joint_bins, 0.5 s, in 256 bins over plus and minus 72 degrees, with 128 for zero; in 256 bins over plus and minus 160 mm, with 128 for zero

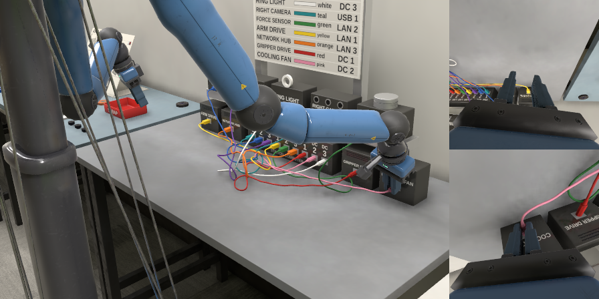R joints 28 24 58 24 -67 -32, 609 -406 49, 43 20 -88, 0 98 22, 11. L joints 43 -8 125 18 -105 -53, 366 389 176, 33 -9 -94, 28 96 0, 34. Torso joints 797. Base. Camera -464 -1058 654, 58 72 -38, 76 -64 -5

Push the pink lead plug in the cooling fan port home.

128 128 128 128 128 128 97 128 128 128 128 128 128 92 128 128 128 128
